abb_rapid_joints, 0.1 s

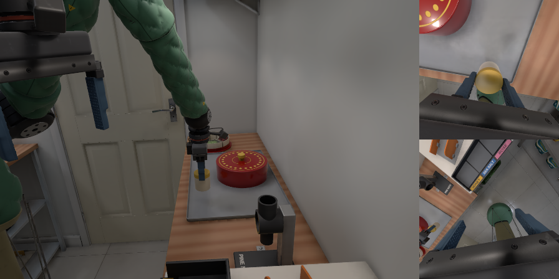R joints 113 22 -85 104 -66 97 -95, 636 79 1307, 0 0 -100, 0 -100 0, 110. L joints 130 0 130 128 73 39 -71, 468 589 968, 0 0 -100, 56 -83 0, 56. Torso joints 688. Base. Camera 983 -77 1411, -54 76 -35, 83 56 -5
T_ROB_R: MoveAbsJ [113.3,21.9,-85.4,104.1,-66.1,97.2,-95.4], vmax, fine, tool0;
T_ROB_R: g_MoveTo 110.0;
T_ROB_L: MoveAbsJ [129.6,-0.3,129.8,128.4,72.9,38.9,-71.0], vmax, fine, tool0;
T_ROB_L: g_MoveTo 55.6;
Set_torso [687.5];
Set_base [0.0,0.0,0.0];

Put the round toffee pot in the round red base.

T_ROB_R: MoveAbsJ [113.2,21.8,-85.4,103.9,-66.1,97.2,-95.5], vmax, fine, tool0;
T_ROB_L: MoveAbsJ [130.5,2.7,124.7,126.9,68.9,41.0,-72.6], vmax, fine, tool0;
T_ROB_L: g_MoveTo 46.7;
Set_base [0.0,-0.1,0.0];
